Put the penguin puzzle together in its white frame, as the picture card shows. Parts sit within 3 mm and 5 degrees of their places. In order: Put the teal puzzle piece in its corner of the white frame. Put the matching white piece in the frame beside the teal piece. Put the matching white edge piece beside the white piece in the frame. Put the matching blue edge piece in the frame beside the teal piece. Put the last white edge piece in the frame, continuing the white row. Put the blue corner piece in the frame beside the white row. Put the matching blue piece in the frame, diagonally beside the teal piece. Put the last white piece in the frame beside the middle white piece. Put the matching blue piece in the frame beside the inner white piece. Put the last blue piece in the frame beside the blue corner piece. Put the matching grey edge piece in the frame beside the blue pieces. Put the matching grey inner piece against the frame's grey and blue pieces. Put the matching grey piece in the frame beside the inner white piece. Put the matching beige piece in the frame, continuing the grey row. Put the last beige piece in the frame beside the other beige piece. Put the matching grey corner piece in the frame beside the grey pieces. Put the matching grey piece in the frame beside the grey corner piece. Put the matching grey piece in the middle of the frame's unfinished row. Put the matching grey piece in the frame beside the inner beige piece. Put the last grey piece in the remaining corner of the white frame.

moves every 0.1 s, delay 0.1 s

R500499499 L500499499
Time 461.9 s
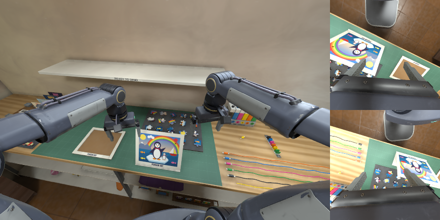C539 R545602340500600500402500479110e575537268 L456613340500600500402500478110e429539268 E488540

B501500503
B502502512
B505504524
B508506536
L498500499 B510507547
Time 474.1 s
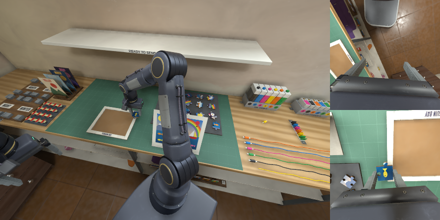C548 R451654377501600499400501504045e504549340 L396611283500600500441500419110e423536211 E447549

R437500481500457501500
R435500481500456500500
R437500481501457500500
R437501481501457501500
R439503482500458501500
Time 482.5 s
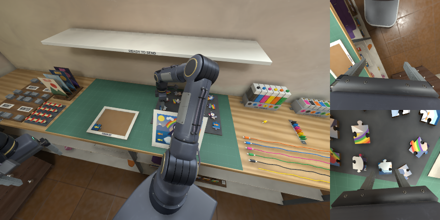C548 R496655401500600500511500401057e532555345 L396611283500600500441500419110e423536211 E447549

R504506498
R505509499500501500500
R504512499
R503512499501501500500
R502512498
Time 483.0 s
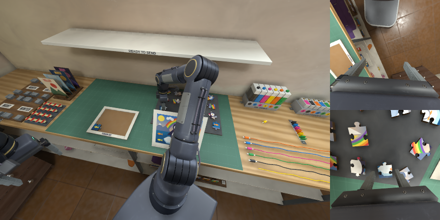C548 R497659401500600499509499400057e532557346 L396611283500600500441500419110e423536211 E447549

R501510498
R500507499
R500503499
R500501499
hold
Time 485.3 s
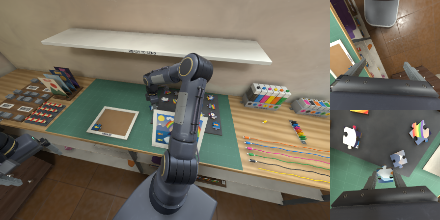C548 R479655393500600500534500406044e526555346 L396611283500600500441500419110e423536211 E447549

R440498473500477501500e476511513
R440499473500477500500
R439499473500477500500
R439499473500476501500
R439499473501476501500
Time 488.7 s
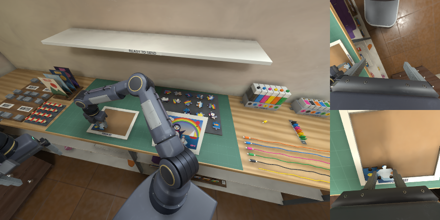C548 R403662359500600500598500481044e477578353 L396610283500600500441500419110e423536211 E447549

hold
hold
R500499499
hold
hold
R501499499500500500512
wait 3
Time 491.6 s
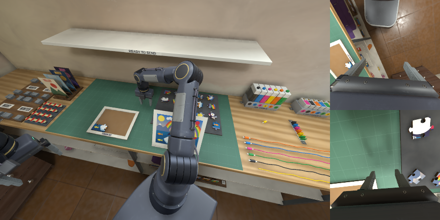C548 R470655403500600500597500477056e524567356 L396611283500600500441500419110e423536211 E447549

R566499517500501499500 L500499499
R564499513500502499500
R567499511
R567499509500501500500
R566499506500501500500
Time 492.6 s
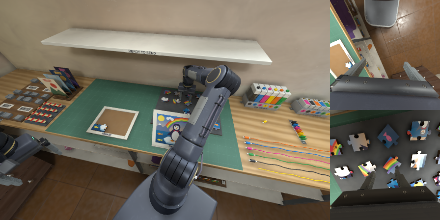C548 R540655413500600500596500474056e552565343 L395610283500600500441500419110e423536211 E447549

R555499492
R542499492
R533499493500501499500
R519499496
R511499497
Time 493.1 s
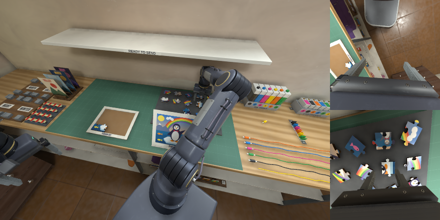C548 R563655411500600500596500472056e560566339 L395610283500600500441500419110e422536211 E447549

hold
hold
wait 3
R500499498
hold
hold
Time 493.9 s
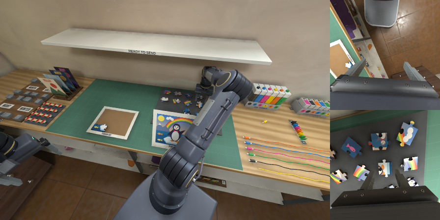C548 R565655410500600500596500472056e560566338 L395610283500600500441500419110e422536211 E447549

hold
R500504498500501500500
R501510497500503500500
R501515497500503500500
R501515498501502500500
R500513499
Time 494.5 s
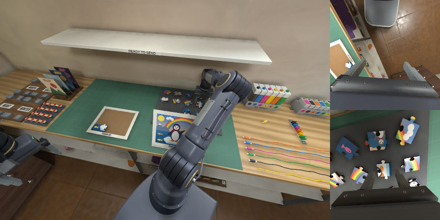C548 R565660410500600500595499469056e561567339 L395610283500600500441500419110e422536211 E447549

R500510498500501500500
R500506499
R500503499
hold
hold
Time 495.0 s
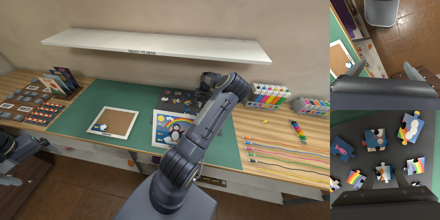C548 R565664410500600500595500467056e562569340 L395610283500600500441500419110e422536211 E447549

hold
R500499499500500500460
R500499499500500500460
R501499499500500500460
R501499498500500500460
R500499498500500500490
R500499498500500500490
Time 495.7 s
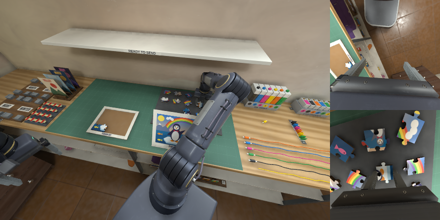C548 R565664410500600500595499467045e562570340 L395610283500600500441500419110e422536211 E447549

R500496499501500500490
R499490499
R493484498500502500500
R483480497500504501500
R469482496500507501500
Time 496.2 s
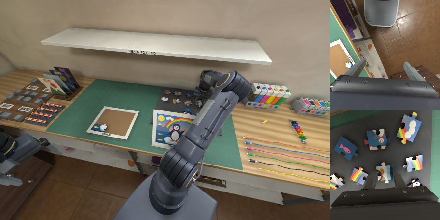C548 R563660410500600500594500466045e561567339 L395610283500600500441500419110e422536211 E447549

R456485494500511500500
R443490492500514500500e481484500
R436494490500516500500
R434497488500517500500
R433498486500517500500
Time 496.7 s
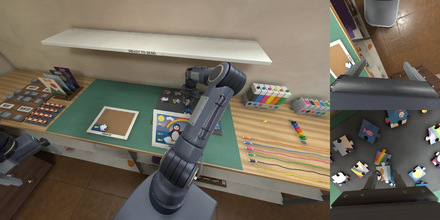C548 R536655406500600500584500445045e552559338 L395610283500600500441500419110e422536211 E447549

R434498484500517500500
R435498484500517501500
R434498482500518501500
R436499481500517500500
R434499479500517500500
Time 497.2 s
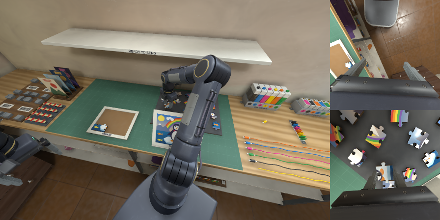C548 R502655397500600500563500422045e539554341 L396610283500600500441500419110e423536211 E447549

R437499478500517500500e477503512
R437499476500517501500
R437499475500517501500
R437499474500518501500
R438499473500518500500
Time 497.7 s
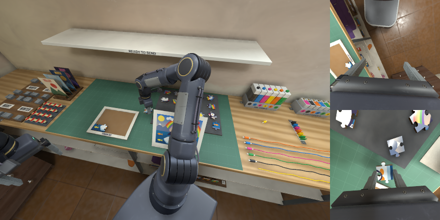C548 R469655385500600500537500407045e525555346 L396611283500600500441500419110e423536211 E447549

R440499471500517500500
R439499469500517500500
R440499469500517501500e459510505
R441501468500517501500e457512503
R443504467500517500500e456513501
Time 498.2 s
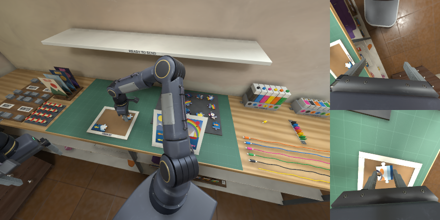C548 R437655370500600500507500400045e505558349 L396611283500600500441500419110e423536211 E447549

R450506469500515500500
R458508473500513501500
R468509479500510501500
R479507486500506501500
R488505492500503500500
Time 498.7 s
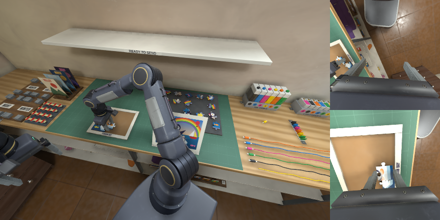C548 R415659356500600500484500401045e485564348 L396610283500600500441500419110e423536211 E447549

R495502496500502500500
hold
hold
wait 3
R502499500
hold
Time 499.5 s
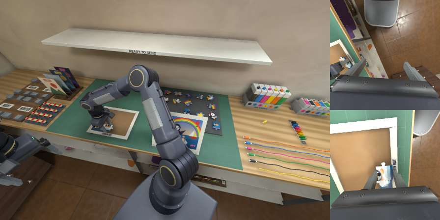C548 R412660355500600500482500402045e482566347 L396610283500600500441500419110e423536211 E447549

hold
hold
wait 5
R501502499
R501505500
R501508500
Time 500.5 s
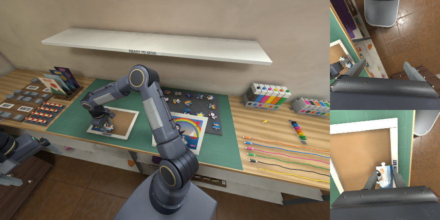C548 R413661355500600500482500402045e482566348 L396610283500600500441500419110e423536211 E447549

R501509499
R501507499
R500503500
R500502500
R500503499
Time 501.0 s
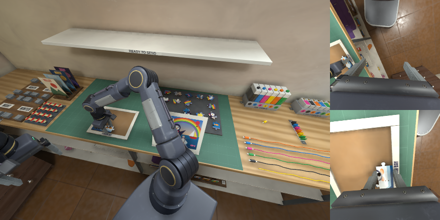C548 R413664355500600500482500402045e481567348 L396610283500600500441500419110e423536211 E447549

R501502499
hold
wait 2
R500499500501500500512
hold
R501499499500500500500
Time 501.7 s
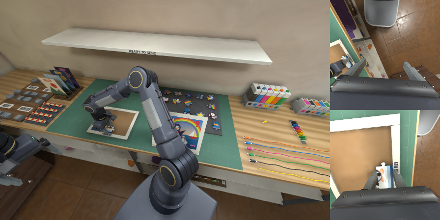C548 R413665355500600500482500402045e481568348 L396610283500600500441500419110e423536211 E447549

R501499499
hold
hold
R501496499
R501490500500501500500
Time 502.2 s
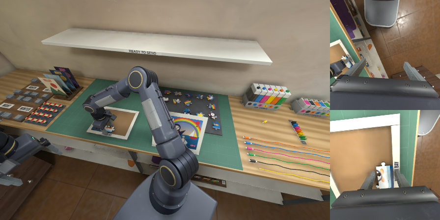C548 R413665355500600500482500402057e481568348 L396610283500600500441500419110e423536211 E447549

R505484503500505500500
R511480507500510500500
R521482514500518500500
R532486521500528500500
R541491525500536500500e529486499
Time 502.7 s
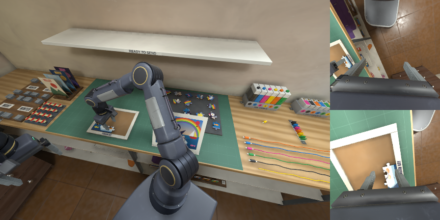C548 R419657360500600500463500407057e486563347 L396611283500600500441500419110e423536211 E447549

R546494527500540500500
R549497527500542500500
R550498524500542500500
R552499522500542499500
R552499520500541499500
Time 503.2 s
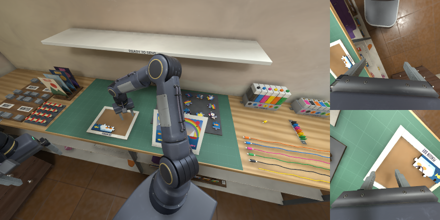C548 R443655374500600500410500456057e501554345 L396610283500600500441500419110e423536211 E447549

R554499519500542500500
R554499516500542500500
R555499514500542500500
R555499512500542500500
R555499510500542500500e520492490
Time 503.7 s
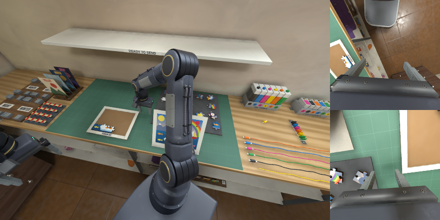C548 R471655383500600500405500531057e513548339 L396610283500600500441500419110e423536211 E447549

R555499507500542499500e518493490
R556499505500542499500
R555499502500541500500
R556499501500541500500
R556499498500541499500
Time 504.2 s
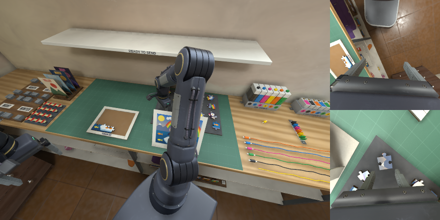C548 R500655387499600500454500589057e522544334 L396610283500600500441500419110e423536211 E447549

R556499496500542499500
R555499494500542500500
R555499492500542500500
R555499490500541499500
R555499487500542499500
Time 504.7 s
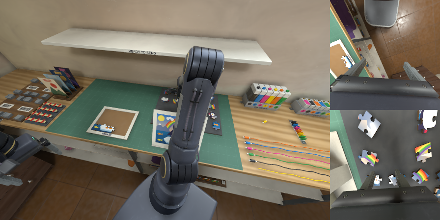C548 R529655385499600499529501596057e527542329 L396610283500600500441500419110e423536211 E447549

R554499485501541500500
R553499483501541500500
R554499481500542500500
R552499479500542500500
R552500476500542499500e510503502
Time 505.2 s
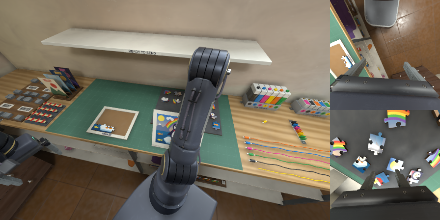C548 R558655377499600500587501549057e530542328 L395610283500600500441500419110e423536212 E447549

R548499475500540499500
R545499475500537500500
R535499479500530500500
R528499482500524500500
R517499488500515500500
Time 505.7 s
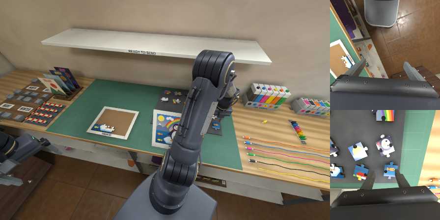C548 R580655366500600500599500486057e534544329 L395611283500600500441500419110e422536212 E447549

R510499492500509500500
R505499495
R502499497500501499500
hold
R499499499500500500500
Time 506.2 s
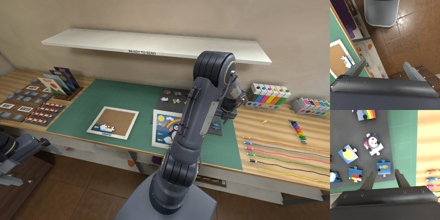C548 R584655364500600500597500474057e536545330 L395611283500600500441500419110e422536212 E447549

hold
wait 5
R499505498500501500500
R498511497500502500500
R498515497500502500500
R499515498
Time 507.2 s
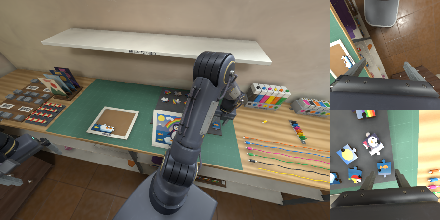C548 R583658363500600500596500473057e536546331 L395611283500600500441500419110e422536212 E447549

R499514498
R500510499
R500506499500501500500
R500503499
hold
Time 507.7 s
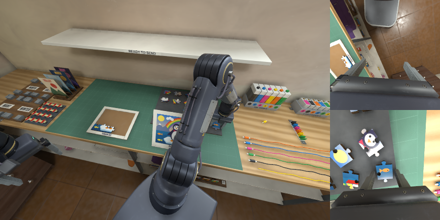C548 R583664363500600500596500472057e537549335 L395611283500600500441500419110e422536212 E447549

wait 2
R500499499500500500460
R500499499500500500460
R500499499500500500460
hold
R500499498501500500460
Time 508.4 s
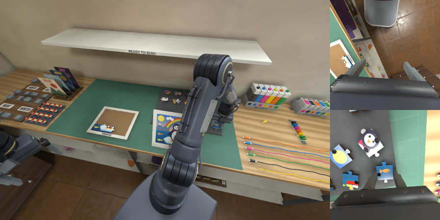C548 R583665363500600500596500471045e537549335 L395611283500600500441500419110e422536212 E447549

R501499498501500500490
R500496499500500500490
R499490500500499500490
R495484504500496500500
R488480509500492500500
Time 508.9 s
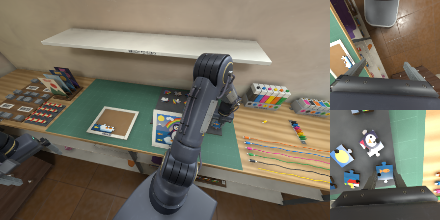C548 R583662363500600500596500472045e537548334 L395611283500600500441500419110e422536212 E447549

R476482518500487500500
R464486526500480500500
R454491531500475500500
R447494533500471500500
R443497532500470501500
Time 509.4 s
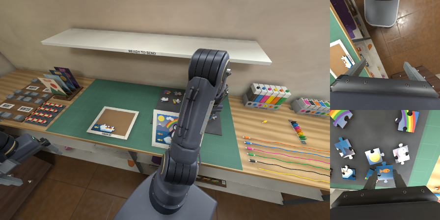C548 R566655376500600500600500505045e531544330 L395611283500600500441500419110e423536212 E447549

R441498530500469501500e492500503
R440499527501470500500e492502504
R439499524501470500500
R438499521500470501500
R436499519500469501500
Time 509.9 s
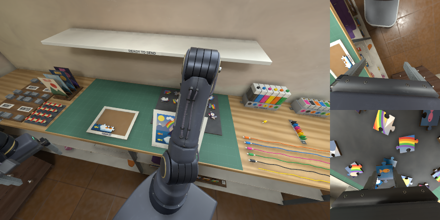C548 R534655390500600500582500558045e526544332 L395610283500600500441500419110e423536212 E447549

R437499515500470500500
R434499513501470500500
R434499510500470501500
R435499507500470501500
R434499505500470501500
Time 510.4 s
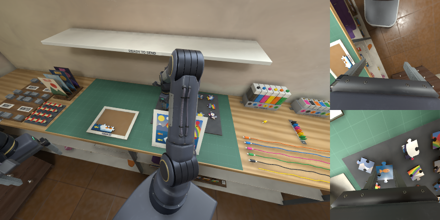C548 R500655398500600499539501592045e517547338 L396610283500600500441500419110e423536211 E447549

R433499502501470500500e479511513
R434499499501470500500
R435499496500470500500
R435499493500470501500
R434499490500470501500
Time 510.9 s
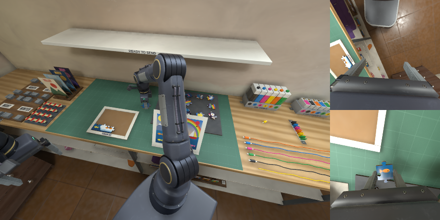C548 R465655397500600500485501599045e505553344 L396610283500600500441500419110e423536211 E447549

R435499487500470500500
R434499484500469500500
R436499482501470501500
R438499480501470501500
R436499476500469500500
